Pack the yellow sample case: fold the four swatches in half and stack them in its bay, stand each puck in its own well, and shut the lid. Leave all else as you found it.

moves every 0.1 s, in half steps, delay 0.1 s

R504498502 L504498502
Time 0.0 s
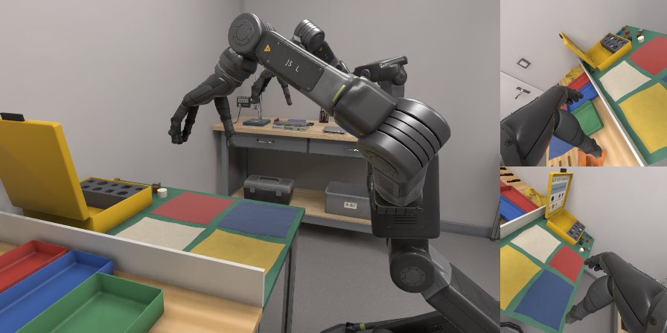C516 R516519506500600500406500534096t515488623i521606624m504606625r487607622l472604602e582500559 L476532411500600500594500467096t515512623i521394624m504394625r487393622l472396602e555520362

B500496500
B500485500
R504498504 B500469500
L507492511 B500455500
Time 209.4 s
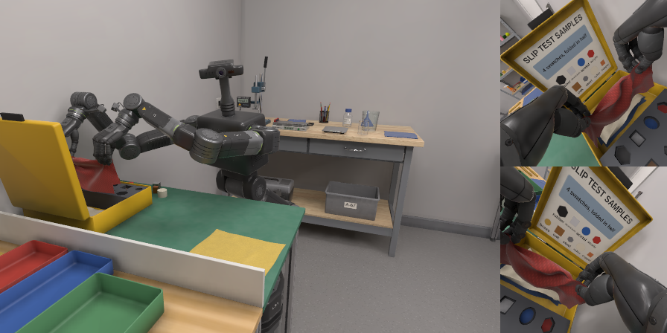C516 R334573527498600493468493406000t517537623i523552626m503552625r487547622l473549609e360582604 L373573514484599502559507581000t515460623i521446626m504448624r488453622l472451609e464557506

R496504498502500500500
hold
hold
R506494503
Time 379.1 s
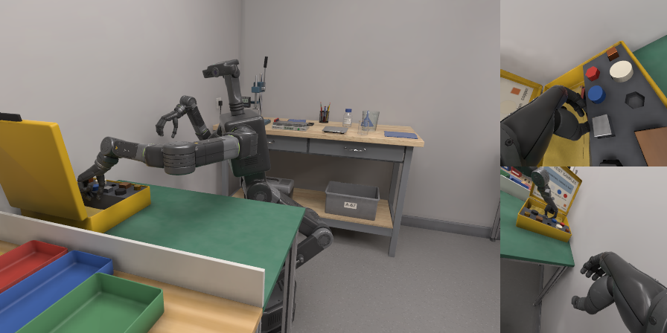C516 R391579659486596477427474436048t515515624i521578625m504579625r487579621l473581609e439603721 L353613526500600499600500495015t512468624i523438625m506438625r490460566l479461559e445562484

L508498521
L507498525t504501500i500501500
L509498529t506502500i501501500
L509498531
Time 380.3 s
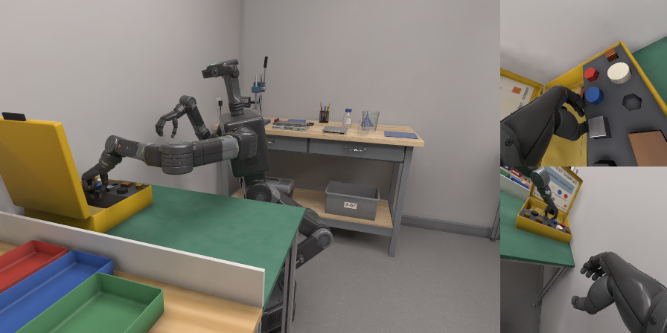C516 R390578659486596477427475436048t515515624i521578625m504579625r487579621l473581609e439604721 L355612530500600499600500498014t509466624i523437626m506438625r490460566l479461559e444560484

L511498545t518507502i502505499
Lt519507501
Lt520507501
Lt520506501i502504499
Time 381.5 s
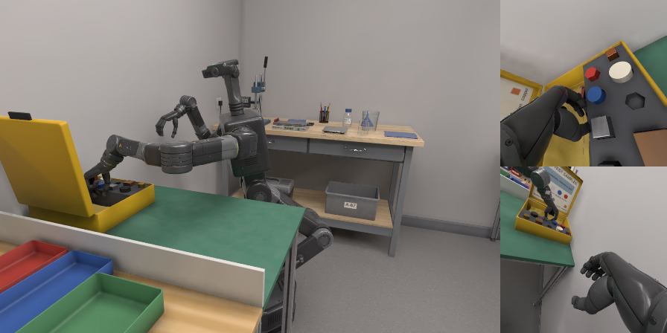C516 R391578659486596477427474436048t515515624i521578625m504579625r487579621l473581609e439603721 L355612533500600499600500495015t515469624i525440625m506438625r490460566l479461559e444561485

hold
Li499501500
Lt517503500i499500500
hold
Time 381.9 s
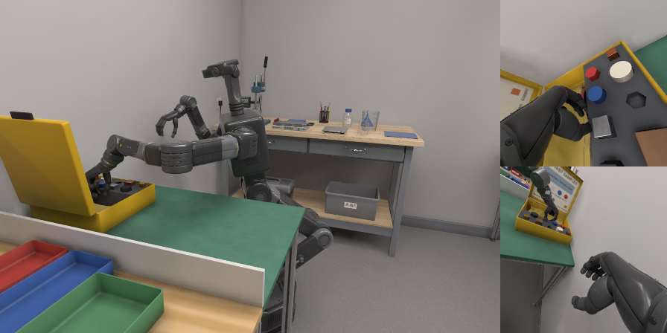C516 R391578659486596477427474436048t515515624i521578625m504579625r487579621l473581609e439603721 L356612534500600499600500495015t518470624i525441625m506438625r490460566l479461559e443561485

Li499498500
Lt514502500
Li500498501
hold
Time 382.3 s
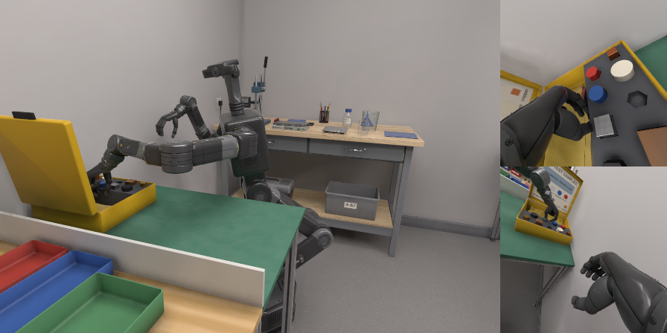C516 R391578659486596477427474436048t515515624i521578625m504579625r487579621l473581609e439603721 L356612534500600500600500495017t520470625i524439625m506438625r490460566l479461559e443561485

hold
Lt510501500
hold
hold
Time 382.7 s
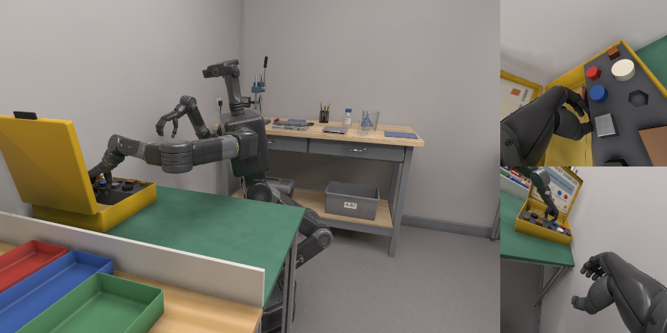C516 R391578659486596477427474436048t515515624i521578625m504579625r487579621l473581609e439603721 L356612535500600500600500495017t521470625i524438626m506438625r490460566l479461559e443561485

Lt508500499
Lt506500499
Lt505499499
Lt504499500
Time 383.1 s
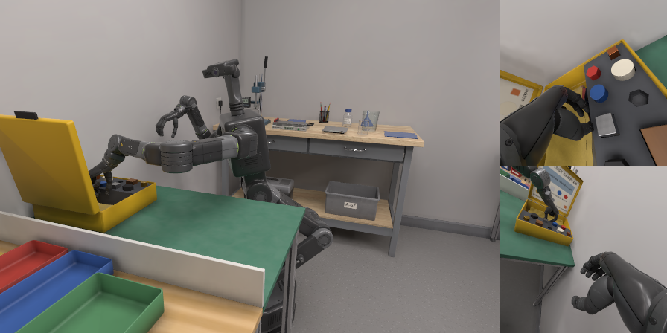C516 R391579659486596477427474436048t515515624i521578625m504579625r487579621l473581609e439603721 L356612535500600500600500495017t522470625i524438626m506438625r490460566l479461559e443561485

Lt503499500
Lt502499500
Lt501499500
Lt500498500
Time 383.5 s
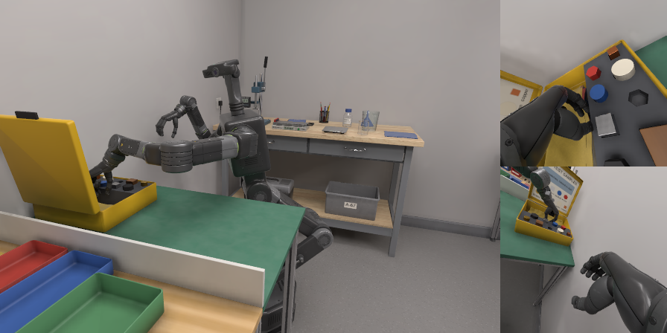C516 R391579660486596477427474436048t515515624i521578625m504579625r487579621l473581609e439603721 L356612536500600500600500495017t521470625i524438626m506438625r490460566l479461559e443561485

Lt499498500
Lt498498499
Lt498498499
Lt497499499
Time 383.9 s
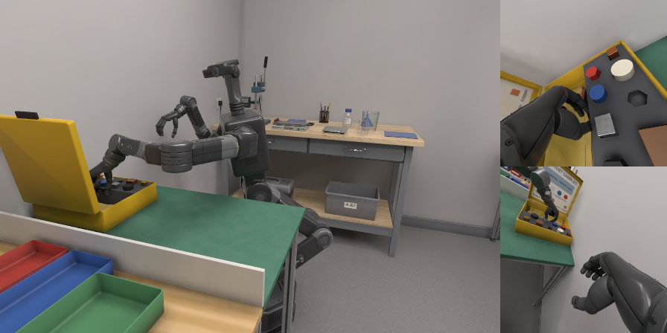C516 R391579660486596477427474436048t515515624i521578625m504579625r487579621l473581609e439603721 L356612536500600500600500495014t518467624i524438626m506438625r490460566l479461559e443561486

L500488496
L499474490t498501500
L501458488
L507448491500502500500
L513444493500504500500t499501500
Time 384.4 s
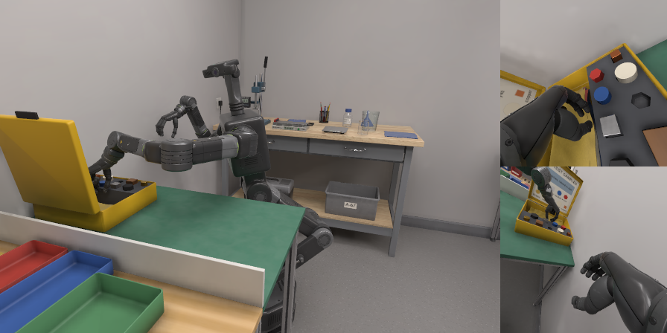C516 R391579660486596477427474436048t515515624i521578625m504579625r487579621l473581609e439603721 L356605534500600500600500494015t516468624i524438626m506438625r490460566l479461559e444558485

L515450493500506500500
L521462490500508500500
L527476487500508502500t500501500i500499499m500499500e524488484
L538484480498508502500
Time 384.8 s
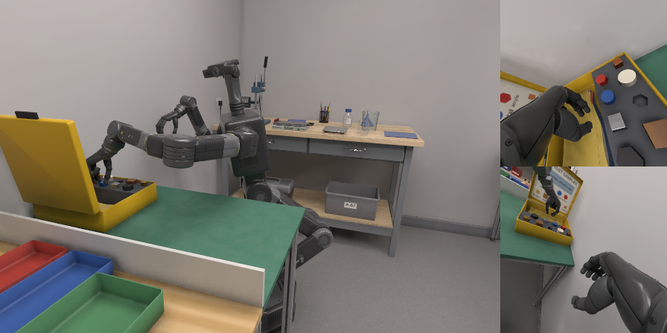C516 R391579660486596477427474436048t515515624i521578625m504579625r487579621l473581609e439603721 L359598533500600500600500490016t515469624i524438626m506438625r490460566l479461559e448555482

L551486477496510502500t500502501i500498500
L565486473496512504500t500502500m500498500
L574486467493514505500t500502500i500498500
L580490462491514505500t500502500i500498500m500497500
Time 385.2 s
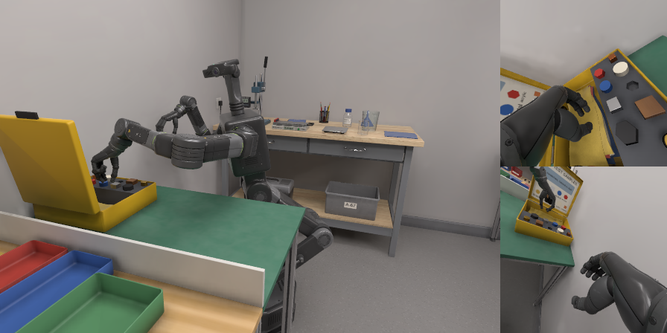C516 R391579660486596477427474436048t515515624i521578625m504579625r487579621l473581609e439603721 L372595527497600496598503482020t515471624i524436625m506436625r490460566l479461559e459556476

L585490458491516507500t500501500m500499500
L587492457491516507500t500503500i500497500m500497500
L583492456491518507500t500501500i500499500m500499500
L575496457493518507500t500503500i500497500m500497500
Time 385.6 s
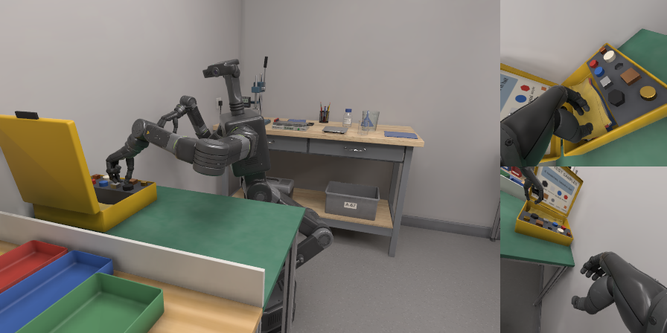C516 R391579659486596477427474436048t515515624i521578625m504579625r487579621l473581609e439603721 L387594519491599491596506472024t515473624i524434625m506433625r490460566l479461559e479558469

L565496458493518507500t500501500i500499500m500499500
L550498459493518507500t500503500i500497500m500497500
L537498456493520507500t500501500i500499500m500499500
L526500446495520508500t500503500i500497500m500497500
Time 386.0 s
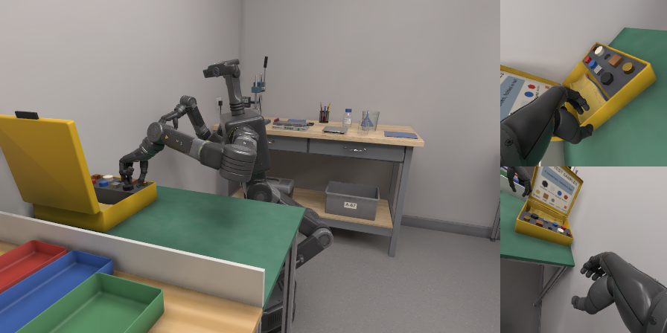C516 R391578659486596477427474436048t515515624i521578625m504579625r487579621l473581609e439603721 L399594510484598487591510459029t515475624i524431625m506431625r490460566l479461559e496561467

L519500434495520508500t500501500i499499500m500499500
L512500421495522510500t500503500i499497500m500497500
L505500416497522512500t500502500i500499500m500499500
L499502413497522510500t500503500i500498500m500498500
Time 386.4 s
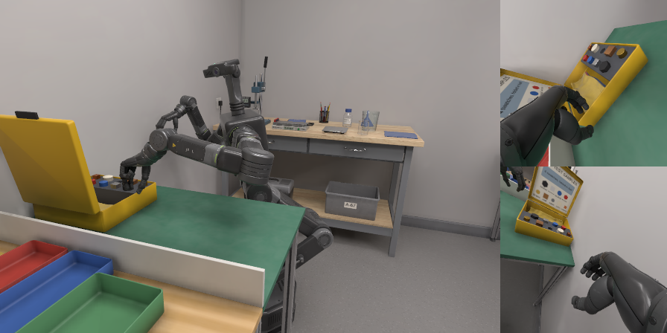C516 R391578659486596477427474436048t515515624i521578625m504579625r487579621l473581609e439603721 L402594496476596487583514445033t515477624i523429625m506429625r490460566l479461559e507563468

L495504415495522510500
L490504425495520510500
L487504430495518508500
L482504440495516506500
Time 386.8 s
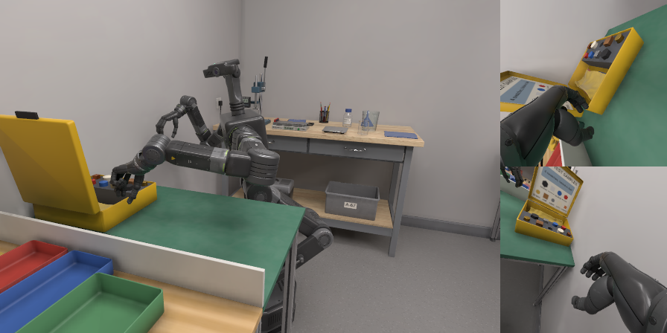C516 R391578659486596477427474436048t515515624i521578625m504579625r487579621l473581609e439603721 L400595479468594490573518434037t514479624i524427625m506427625r490460566l479461559e507563468

L478506443495514506500
L475510449495514506500
L475512453496512504500
L474512457496510504500
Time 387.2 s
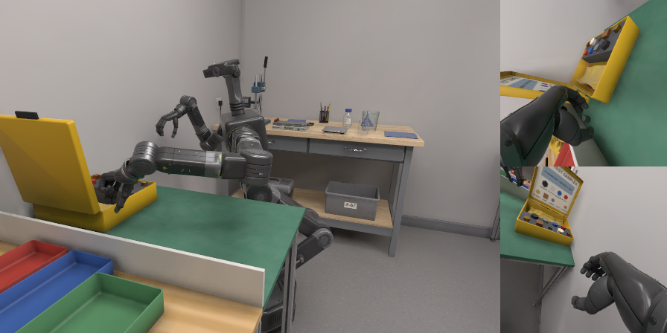C516 R391578659486596477427474436048t515515624i521578625m504579625r487579621l473581609e439603721 L395597468463592491565519426037t514479624i523427625m506427625r490460566l479461559e500563467

L474512461496510504500
L473512465496510504500e458494498
L473510469496508502500e460494502
L480504480e470494501
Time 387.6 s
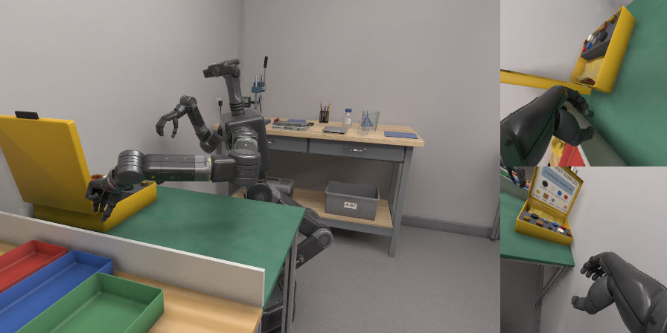C516 R391578659486596477427474436048t515515624i521578625m504579625r487579621l473581609e439603721 L389600460460591491559518421037t515479624i523427625m506427625r490460566l479461559e492562467

hold
hold
hold
hold
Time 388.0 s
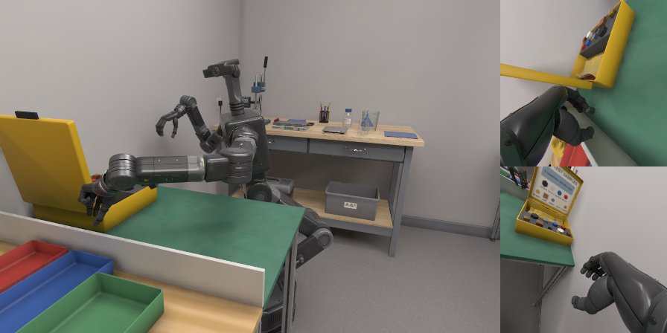C516 R391578659486596477427474436048t515515624i521578625m504579625r487579621l473581609e439603721 L387600458461591491558517421037t515479624i523427625m506427625r490460566l479461559e490562467

hold
hold
hold
L502496504
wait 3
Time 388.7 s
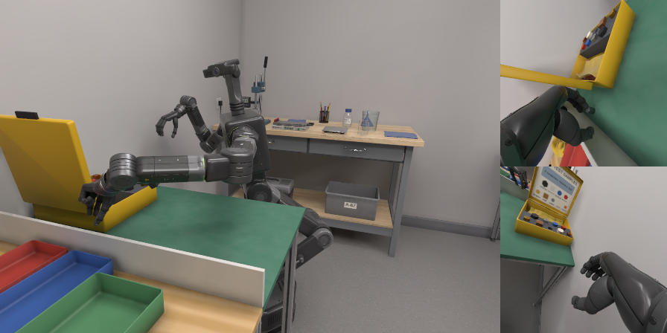C516 R391578659486596477427474436048t515515624i521578625m504579625r487579621l473581609e439603721 L387600458460591491558517421037t515479624i523427625m506427625r490460566l479461559e490562467

L496506500498500498500
L490516499498498496500
L486524501499498492500
L484526502497496492500
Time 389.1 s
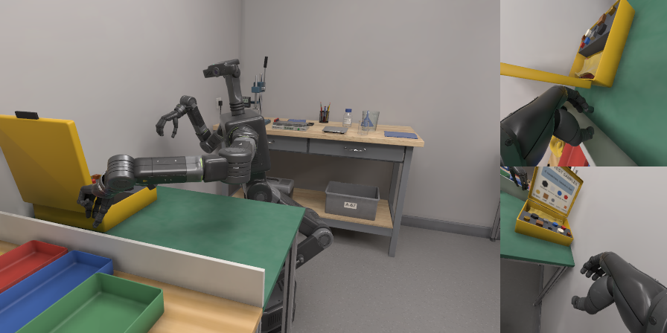C516 R391578659486596477427474436048t515515624i521578625m504579625r487579621l473581609e439603721 L386603458463592490560515421037t515479624i523427625m506427625r490460566l479461559e487562467

L479526504497496492500
L478526504497496492500
L476522504497496492500
L473522505497496494500
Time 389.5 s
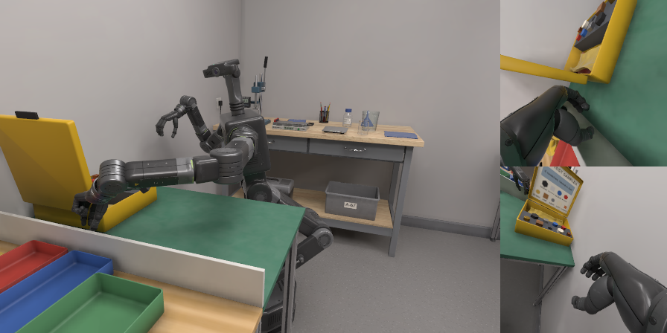C516 R391579659486596477427474436048t515515624i521578625m504579625r487579621l473581609e439603721 L381609458470594487563510423037t515479624i523427625m506427625r490460566l479461559e481563468

L471518507496496496500
L471516511496494496500
L467512513498494496500
L465512512498494496500
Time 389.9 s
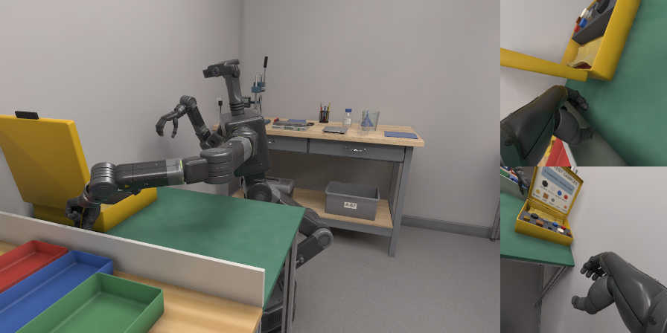C516 R391579659486596477427474436048t515515624i521578625m504579625r487579621l473581609e439603721 L375613460473595484566506425037t515479624i523427625m506427625r490460566l479461559e474563470

L460510514498496496500
L462508514498496498500e459496512
L462506514e460494514
L464504514498498500500
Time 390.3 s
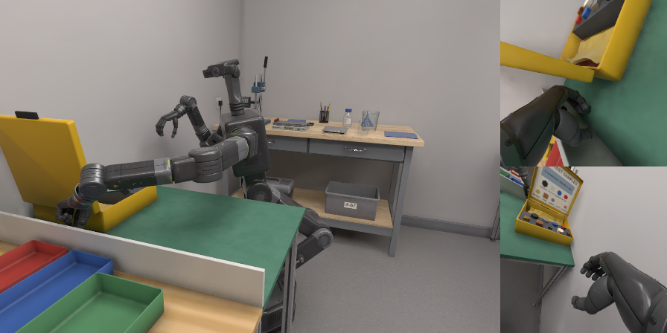C516 R391579659486596477427475436048t515515624i521578625m504579625r487579621l473581609e439603721 L367616462476596483568504427037t515479624i523427625m506427625r490460566l479461559e466563472

L466502515
L471504513
L471502511
L473500511
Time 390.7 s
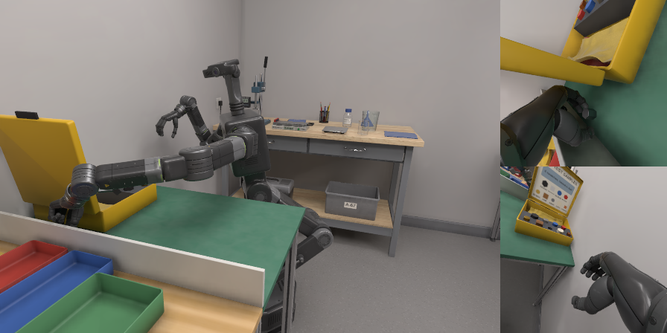C516 R391579659486596477427474436048t515515624i521578625m504579625r487579621l473581609e439603721 L360617464476596482568503427037t515479624i523427625m506427625r490460566l479461559e458563476

L477500512
L481498510
L489498507
hold
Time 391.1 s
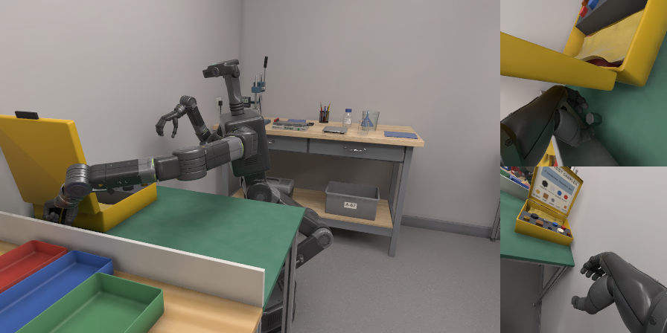C516 R391579659486596477427474436048t515515624i521578625m504579625r487579621l473581609e439603721 L355617466476596482568503427037t515479624i523427625m506427625r490460566l479461559e454564478

hold
hold
hold
L502506498
L504514496t501499500
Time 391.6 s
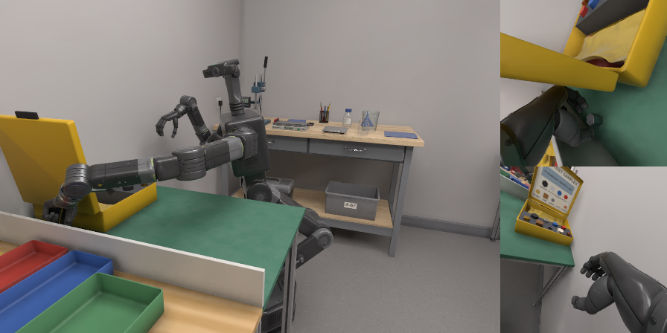C516 R391578659486596477427474436048t515515624i521578625m504579625r487579621l473581609e439603721 L355618466476596482568503427037t515479624i523427625m506427625r490460566l479461559e454564478

L504518498t501495500i500502500m500502500r500500499
L502516500t500498500r500500499
L502512500t500498500m500501500
L502506502t500494499i500504499m500503499r500500498l500500499
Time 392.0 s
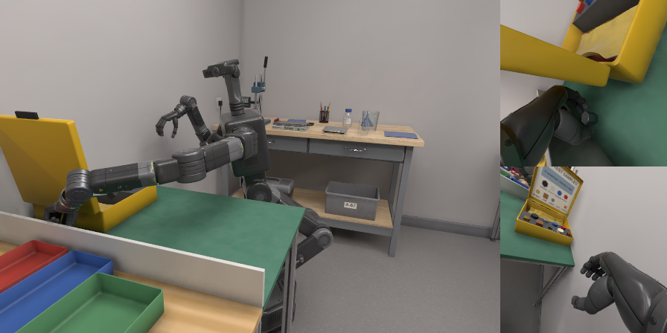C516 R391579659486596477427474436048t515515624i521578625m504579625r487579621l473581609e439603721 L356622466476596482568503427032t515476624i523429625m506429625r490460566l479461559e454566478

Lt500499500i500501500m500501500r500500501l499500500
Lt500495499i500502499m500503499r500500499l500500499
L502498500t500503501i500499501m500500501r500500501l500500501
Lt500498501i500504501m500504501
Lt500498501i500503501
Lt500495500i500506500m500505500
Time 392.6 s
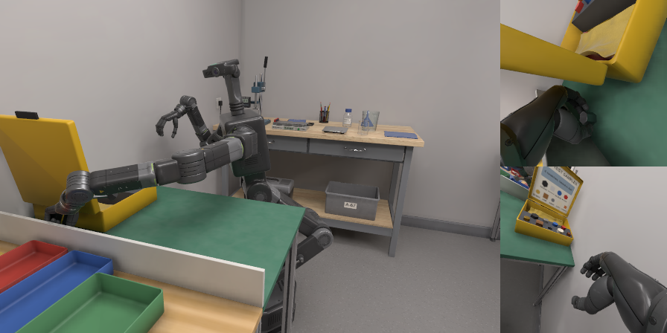C516 R391579659486596477427474436048t515515624i521578625m504579625r487579621l473581609e439603721 L356622466476596482568503427026t515473625i524432626m506432626r490460566l479461560e454566478

Lt500494500i500507500m500506500
Lt500499500i500504500m500501500
Lt500495499i500502499m500502499l500500499
Lt501489497i499503498m500503498r500500498l500500498
